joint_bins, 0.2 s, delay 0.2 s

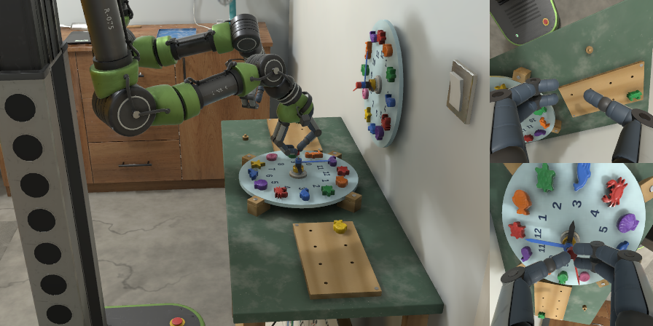R joints -30 -1 99 -13 -56 -162, 489 -9 104, 7 1 -100, -96 -26 -7, 3, tips 0 -10 129, 12 11 131, -12 10 131. L joints -6 -13 116 -37 -88 -113, 408 252 131, 0 0 -100, 43 90 0, 33, tips 0 25 129, 12 -25 131, -12 -25 130. Torso joints 746. Base. Camera 277 -1315 728, 6 89 -44, 100 -7 -1

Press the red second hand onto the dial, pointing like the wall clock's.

128 128 126 129 130 126 0 128 128 128 128 128 128 128 128 128 128 128 128 128 128 128 68 128 128 128 128 128 128 128 128 128 128 128 128 128
